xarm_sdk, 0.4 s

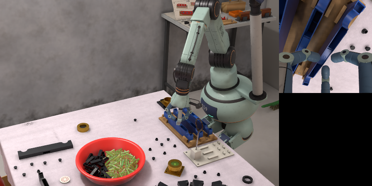R 413 247 56, 7 0 -100, 100 -3 7, 25, tips 0 -21 133, 17 11 132, -18 11 133. Base. Camera 1342 1534 1068, -43 -76 -48, -87 48 1
arm.set_servo_cartesian([413.4, 246.5, 56.5, 175.7, 0.1, 88.3])
arm.set_gripper_position(152)
arm.move_thumb(0.0, -20.9, 132.8)
arm.move_index(17.2, 11.0, 132.2)
arm.move_middle(-17.9, 10.5, 132.8)
base.move(0.0, 0.0, 0.0)

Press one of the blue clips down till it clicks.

arm.set_servo_cartesian([402.3, 247.3, 82.2, 177.0, 0.2, 87.6])
arm.set_gripper_position(150)
arm.move_thumb(0.0, -21.0, 132.8)
arm.move_index(18.2, 9.9, 132.2)
arm.move_middle(-17.7, 10.4, 132.5)
base.move(-0.1, -0.1, 0.0)
